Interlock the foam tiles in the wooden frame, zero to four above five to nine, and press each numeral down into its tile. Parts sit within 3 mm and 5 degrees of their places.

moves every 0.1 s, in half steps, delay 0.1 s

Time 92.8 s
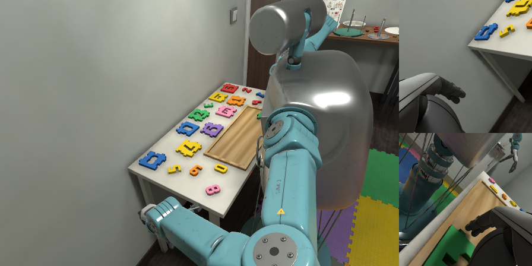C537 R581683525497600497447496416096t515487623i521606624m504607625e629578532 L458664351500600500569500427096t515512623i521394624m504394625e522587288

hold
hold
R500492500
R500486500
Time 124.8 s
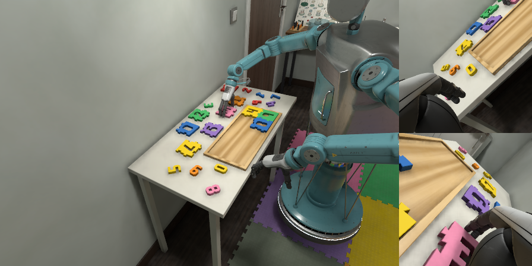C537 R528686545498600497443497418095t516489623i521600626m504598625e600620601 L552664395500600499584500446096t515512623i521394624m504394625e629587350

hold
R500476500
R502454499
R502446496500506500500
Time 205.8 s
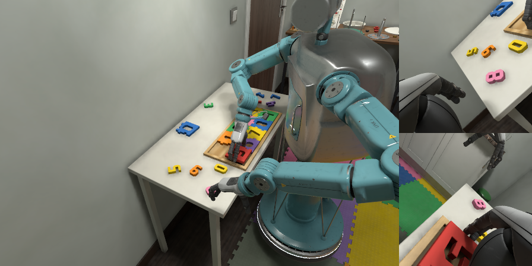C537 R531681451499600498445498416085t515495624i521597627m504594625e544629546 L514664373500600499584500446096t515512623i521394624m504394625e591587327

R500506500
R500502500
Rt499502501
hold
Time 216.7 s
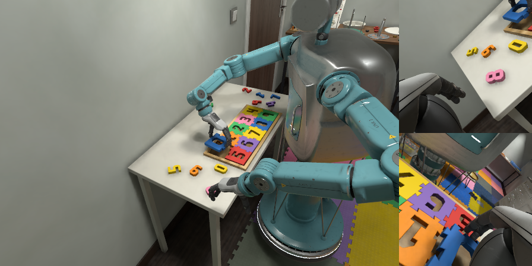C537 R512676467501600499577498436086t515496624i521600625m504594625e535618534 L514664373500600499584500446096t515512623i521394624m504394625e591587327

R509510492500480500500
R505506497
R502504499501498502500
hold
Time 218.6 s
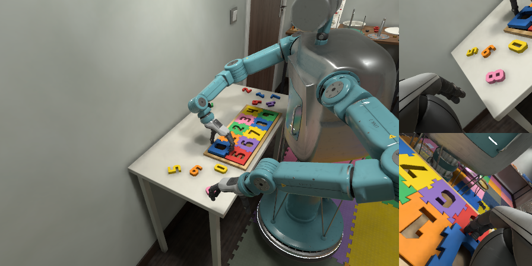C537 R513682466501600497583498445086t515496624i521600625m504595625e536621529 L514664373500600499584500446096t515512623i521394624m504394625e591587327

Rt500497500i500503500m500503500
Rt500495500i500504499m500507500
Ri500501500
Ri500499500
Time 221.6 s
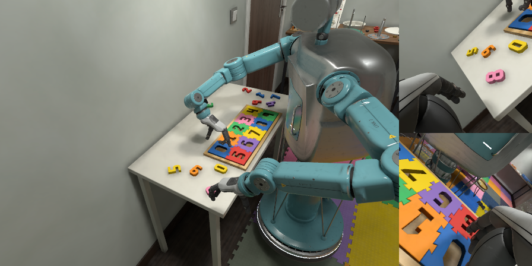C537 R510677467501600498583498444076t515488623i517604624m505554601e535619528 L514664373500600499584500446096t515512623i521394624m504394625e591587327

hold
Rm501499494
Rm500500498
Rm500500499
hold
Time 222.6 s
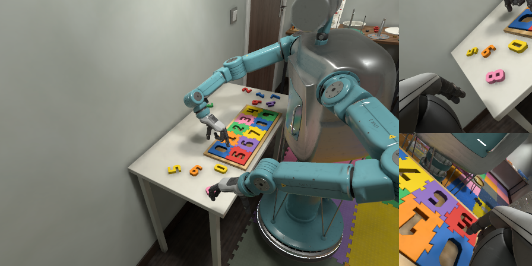C537 R508675466500600498579498439057t515499625i515598626m506543574e535618529 L514664373500600499584500446096t515512623i521394624m504394625e591587327

R472490466500552500500t500503500i500497500
R468494459500562500500t500501500i500499500
R464498454499568498500t500507500i500495500m500500499
R461500454500570500500t500502500i500498500m501500500
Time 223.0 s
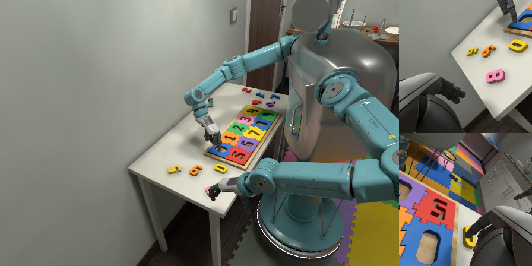C537 R502674458500600498548499412051t515502624i515592626m506543574e535617530 L514664373500600499584500446096t515512623i521394624m504394625e591587327

R463500453500572500500t500504500i500497500m500500499
R463498453498572501500t500499500i500501500m500500501e497490499
R463498453498570501500e493482493
R463500453498570501500
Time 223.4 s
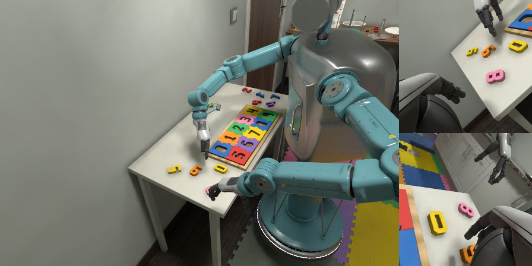C537 R494673448500600499497499400046t515505624i515589625m506543574e535617530 L514664373500600499584500446096t515512623i521394624m504394625e591587327

R463510453498570501500
R464516454498566501500
R470526462498558501500
R476532468499546503500
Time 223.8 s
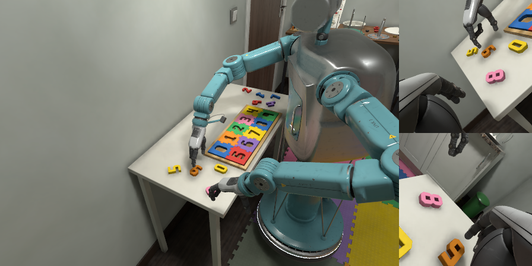C537 R486676439500600498450498413047t515505625i515590625m506543575e533614523 L514664373500600499584500446096t515512623i521394624m504394625e591587327

R484530480501532502500e511524463
R489524488501520502500e512526475
hold
R499504498
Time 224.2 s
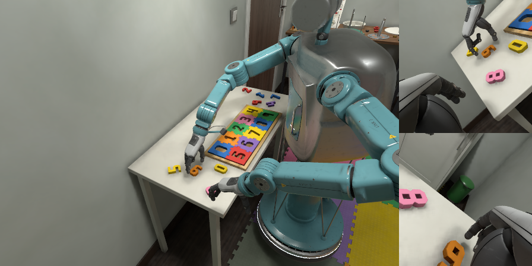C537 R483682435499600498433498426047t515505625i515590625m506543575e535619515 L514664373500600499584500446096t515512623i521394624m504394625e591587327

hold
hold
R499510498t500504500i500495500
R499520498
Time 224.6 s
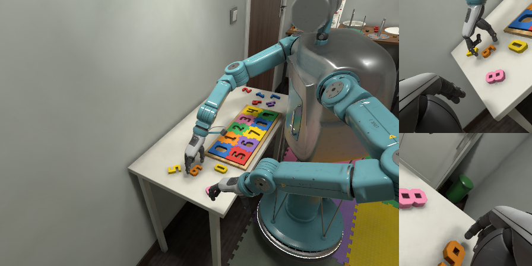C537 R483682435498600498433498426047t515505625i515590625m506543575e535619515 L514664373500600499584500446096t515512623i521394624m504394625e591587327

R501522497t500504500
R500516500t500504500i500495500
R500508500i500495500
Rt500503500
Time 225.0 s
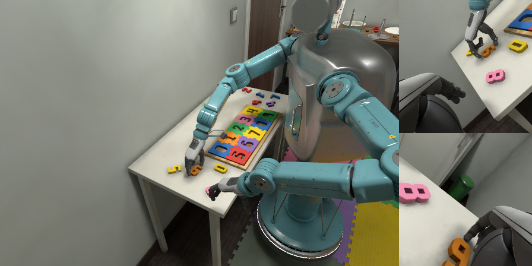C537 R483686434498600499433498426039t515509625i515583625m506543575e536621514 L514664373500600499584500446096t515512623i521394624m504394625e591587327

Rt500503500i500495500
Rt500503500i500495500
Rt500503500i500495500
Rt500501500i500499500m500500499
Rm500500498
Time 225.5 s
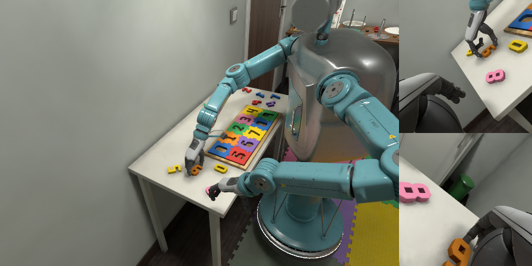C537 R483686434498600499433498426034t515512625i515578626m506544574e536621513 L514664373500600499584500446096t515512623i521394624m504394625e591587327

hold
Rt500502500i500498500m500500498
hold
R500498500
R500478500
R500456500
R505450504500496500500
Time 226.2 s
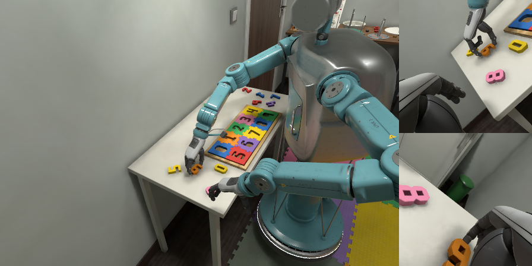C537 R483683434498600498433498426034t515512625i515578626m506544572e536620514 L514664373500600499584500446096t515512623i521394624m504394625e591587327

R513456508500490500500
R526468516500478500500
R540480524502468499500
R553490532501456497500t500502500
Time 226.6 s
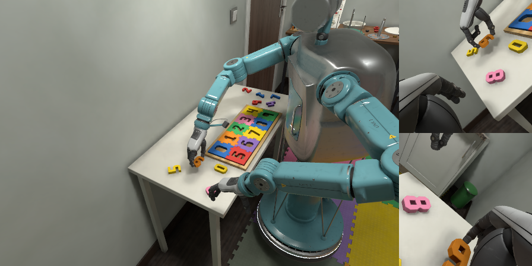C537 R487674437498600498442498419034t515512625i515578626m506544572e534617520 L514664373500600500584500446096t515512623i521394624m504394625e591587327

R565496538501446497500e503494561
R571500544502440499500
R574502544502438499500i500498500
R576502545501438497500
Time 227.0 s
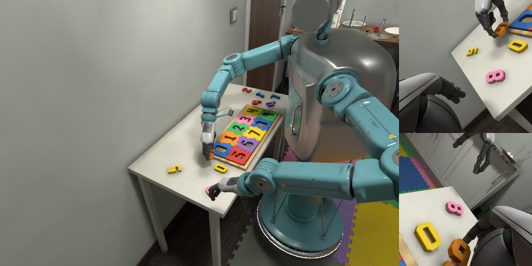C537 R501673445499600499478499403033t515512625i515578626m506544572e534615533 L514664373500600500584500446096t515512623i521394624m504394625e591587327

R574500544499438498500
R574500544499436498500
R575502543501436497500
R576502545501438497500e507502522
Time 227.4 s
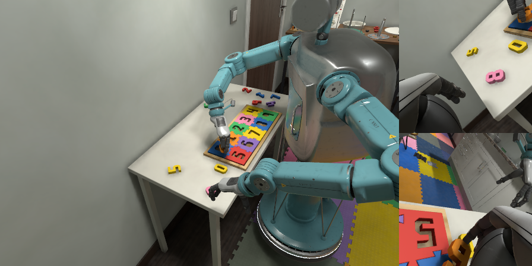C537 R517673455499600498524498403033t515512625i515577626m506544572e537618542 L514664373500600500584500446096t515512623i521394624m504394625e591587327

R575502546501438497500e506498520
R574504544502438499500
R570510542502440499500
R561514536501448497500
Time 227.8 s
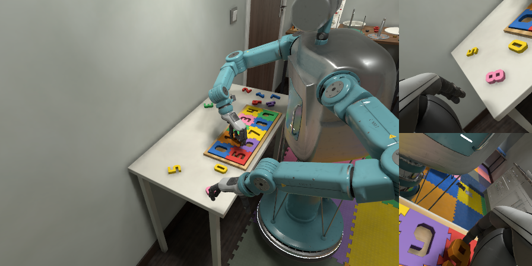C537 R533674464500600498564499423033t515512625i515577626m506544572e539618547 L514664373500600499584500446096t515512623i521394624m504394625e591587327

R549516530501458497500
R535516520502472499500
R521512513502482499500
R511506505
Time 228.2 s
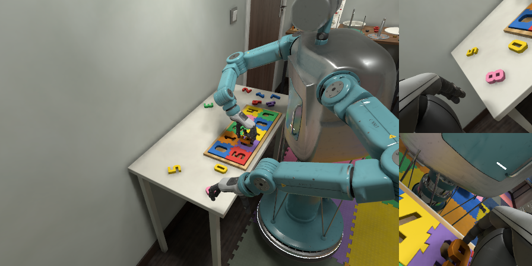C537 R542677470501600499582498443033t515512625i515577626m506544572e540620548 L514664373500600499584500446096t515512623i521394624m504394625e591587327

R504502502t500503500i501498500
hold
hold
R501506497501500497500
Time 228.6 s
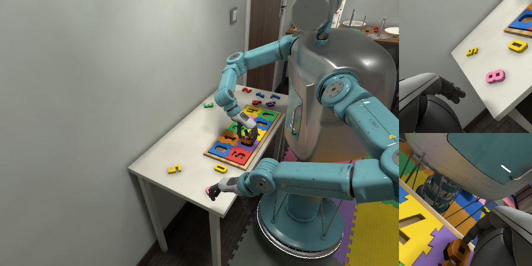C537 R543677470501600499583498445032t515513625i515577626m506544572e540620548 L514664373500600499584500446096t515512623i521394624m504394625e591587327

R502512496
R503516498
R502518499
R500514500
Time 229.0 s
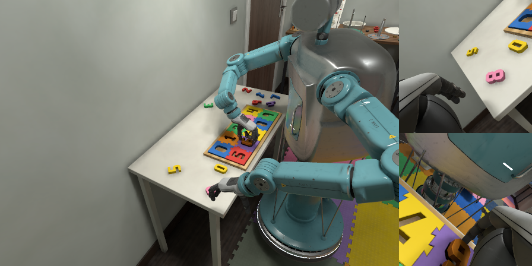C537 R543680470503600499583497445032t515513625i515577626m506544572e541622547 L514664373500600499584500446096t515512623i521394624m504394625e591587327

R500510500
hold
R500502500
hold
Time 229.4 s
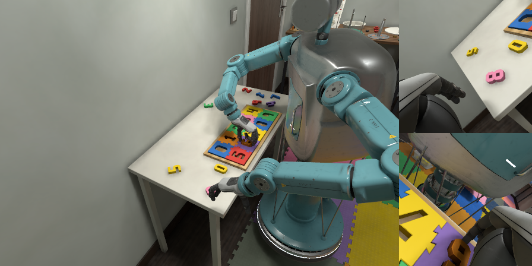C537 R543682470503600499583498445032t515513625i515577626m506544572e541623547 L514664373500600499584500446096t515512623i521394624m504394625e591587327

Rt501502500
Rt501501500
Rt500501500i500499500
Rt500499500i500501500
Rt500498500i500502500
Rt500497500i500503500
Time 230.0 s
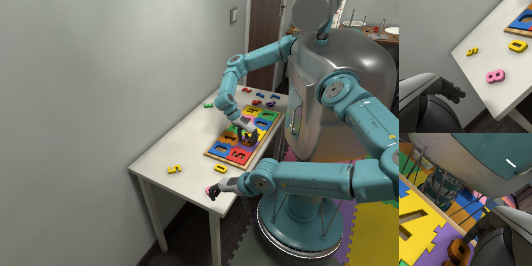C537 R543682470503600499583498445033t515513625i515578626m506544572e541623547 L514664373500600499584500446096t515512623i521394624m504394625e591587327

Rt500497500i500503500
Rt500493500i500507500
Rt500492500m500500501
Rt500493500m500500502
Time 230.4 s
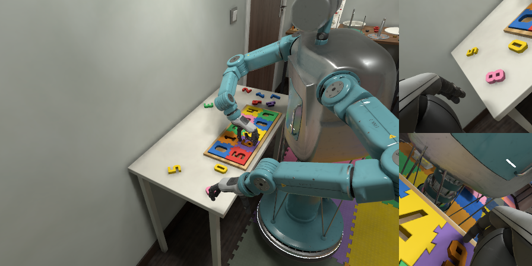C537 R543682470503600499583498445041t515508625i515584626m506543572e541623547 L514664373500600499584500446096t515512623i521394624m504394625e591587327

Rt500495499
Rt500500499
Rt500501500
Rt500502500
Rt500503500
Rt500503500
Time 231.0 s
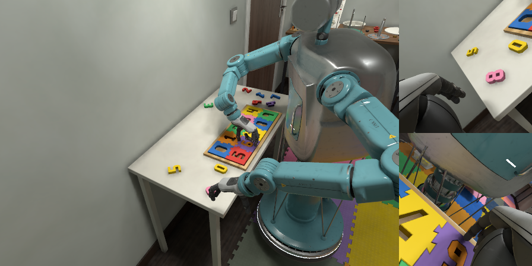C537 R543682470503600499583497445044t515505624i515586626m506543574e541623547 L514664373500600499584500446096t515512623i521394624m504394625e591587327

R498500501t500503500
R493498504
R487496509t501502500
R481496511t500501500
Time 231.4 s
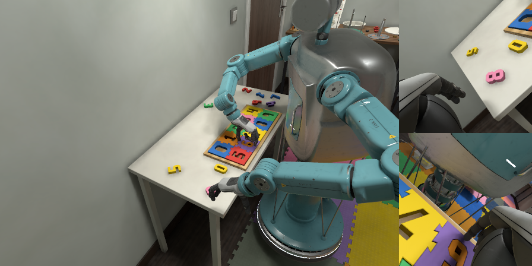C537 R543682470503600499583497445042t515508624i515586626m506543574e541623547 L514664373500600499584500446096t515512623i521394624m504394625e591587327

R482498510
R489504505
R497510502e497498499
R500510500
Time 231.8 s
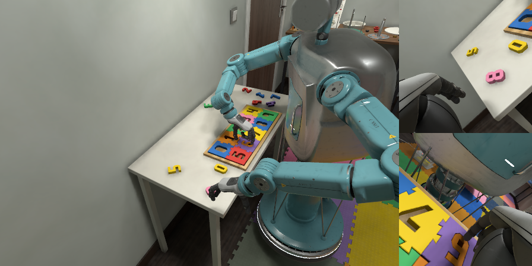C537 R539681472503600499583497445041t515508624i515586626m506543574e541622547 L514664373500600499584500446096t515512623i521394624m504394625e591587327

hold
R500496500
R501482502t500499500
R500474500
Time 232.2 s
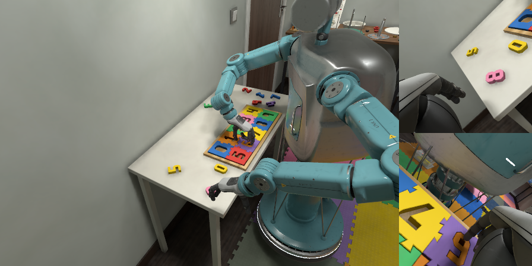C537 R539682472503600499583498445041t515509624i515586626m506543574e540622547 L514664373500600499584500446096t515512623i521394624m504394625e591587327

R500474500
R500484500
R500494500
hold
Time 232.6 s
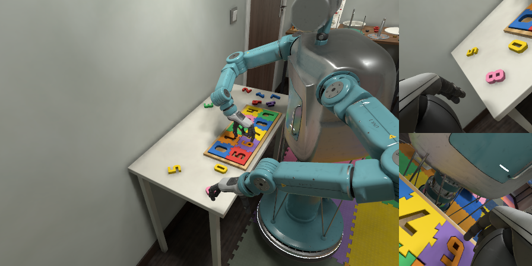C537 R539677472503600499583497445042t515508624i515586626m506543574e540620548 L514664373500600499584500446096t515512623i521394624m504394625e591587327

hold
B497499495
B489498482
B478496464
B469495450
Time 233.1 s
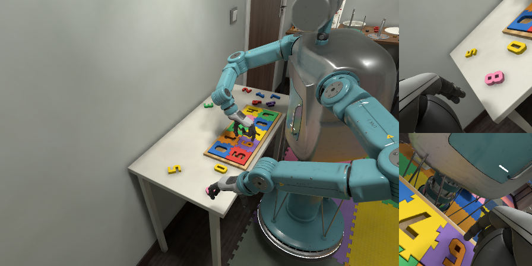C537 R543677476503600499581497442042t515508624i515586626m506543574e550620553 L513664378500600500582500443096t515512623i521394624m504394625e588587330

B465495443
B466495444
B471495453
B480496467
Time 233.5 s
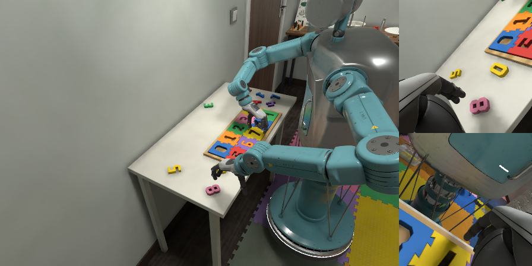C537 R560677488502600499571497430042t515508624i515586626m506543574e575620563 L516664396500600499572500431096t515512623i521394624m504394625e583587336

B491498485
hold
hold
hold
